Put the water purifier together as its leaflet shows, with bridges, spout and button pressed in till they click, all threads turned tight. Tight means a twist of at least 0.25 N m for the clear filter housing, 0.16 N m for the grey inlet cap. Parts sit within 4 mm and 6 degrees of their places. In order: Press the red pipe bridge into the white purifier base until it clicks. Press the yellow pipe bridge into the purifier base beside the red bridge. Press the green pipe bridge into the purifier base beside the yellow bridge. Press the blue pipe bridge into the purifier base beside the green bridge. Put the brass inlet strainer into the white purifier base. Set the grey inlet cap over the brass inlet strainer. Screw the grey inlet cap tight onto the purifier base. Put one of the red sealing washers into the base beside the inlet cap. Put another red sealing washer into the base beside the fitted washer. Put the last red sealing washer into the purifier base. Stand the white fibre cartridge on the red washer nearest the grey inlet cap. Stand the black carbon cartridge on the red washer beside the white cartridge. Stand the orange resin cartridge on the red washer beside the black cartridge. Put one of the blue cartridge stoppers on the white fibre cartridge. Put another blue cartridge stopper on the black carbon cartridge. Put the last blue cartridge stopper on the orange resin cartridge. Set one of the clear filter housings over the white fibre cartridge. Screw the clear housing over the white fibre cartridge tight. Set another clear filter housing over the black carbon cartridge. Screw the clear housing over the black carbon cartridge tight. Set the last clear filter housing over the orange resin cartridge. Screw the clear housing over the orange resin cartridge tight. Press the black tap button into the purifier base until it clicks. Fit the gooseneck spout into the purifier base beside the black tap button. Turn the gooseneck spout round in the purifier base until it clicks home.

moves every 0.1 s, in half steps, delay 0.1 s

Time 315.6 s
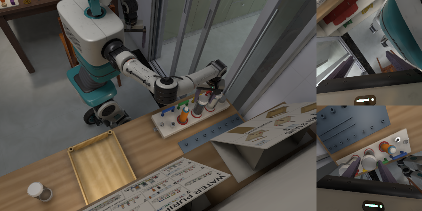C558 R583748414500600501400500497068e523668370 L480738496500600500401500489128e440628544

R500498500500466500500
hold
hold
R500502500500500500483
hold
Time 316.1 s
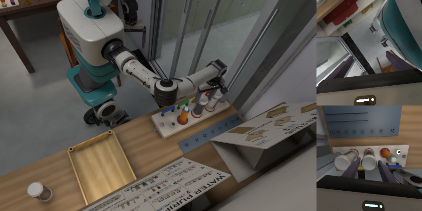C558 R583747414500600500406500467068e523670370 L480738496500600500401500489128e440628544

R500500500
hold
hold
hold
R498500499500512500500
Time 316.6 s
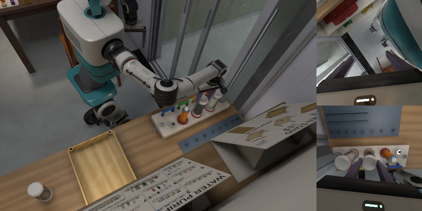C558 R583748414500600501406500467057e523670370 L480738496500600500401500489128e440628544

R498500499500542500494
R498500499500570500500
R498500499500592500500
R498500499500604500500
R498500499499606502500
